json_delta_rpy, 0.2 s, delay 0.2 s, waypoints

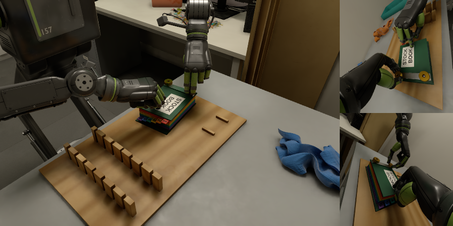R 461 36 861, 22 38 -90, 44 78 44, 0, tips 21 44 80, 17 51 125, 6 44 74, -10 40 67, -23 39 60. L 486 159 876, 0 -1 -100, -62 79 0, 15, tips 18 -31 124, 23 -61 125, 6 -62 126, -10 -41 57, -22 -41 51. Base. Camera 870 -370 1314, -51 58 -64, 75 66 -1

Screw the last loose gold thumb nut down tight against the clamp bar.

{"right": {"position": {"x": 1.0, "y": -2.8, "z": -8.1}, "rotation": {"roll": -0.6, "pitch": 0.6, "yaw": -0.5}, "thumb": {"thumb_x": 0.0, "thumb_y": 0.1, "thumb_z": 0.1}, "index": {"index_x": -0.5, "index_y": 1.0, "index_z": -0.4}, "middle": {"middle_x": -0.1, "middle_y": -0.1, "middle_z": 0.8}, "ring": {"ring_x": -0.1, "ring_y": -0.2, "ring_z": 0.3}, "little": {"little_x": 0.0, "little_y": 0.0, "little_z": -0.1}}, "left": {"position": {"x": 0.5, "y": 0.2, "z": -0.2}, "rotation": {"roll": 0.0, "pitch": 0.0, "yaw": -1.0}, "grip": 0.00, "thumb": {"thumb_x": -1.8, "thumb_y": -30.9, "thumb_z": -13.1}, "index": {"index_x": -2.2, "index_y": 14.9, "index_z": -5.4}, "middle": {"middle_x": -0.4, "middle_y": 15.9, "middle_z": -7.1}, "ring": {"ring_x": 0.1, "ring_y": -1.9, "ring_z": -0.9}, "little": {"little_x": 0.4, "little_y": -0.1, "little_z": -0.1}}, "base": {"forward": -0.1, "left": -0.3, "turn_left": 0.0}}
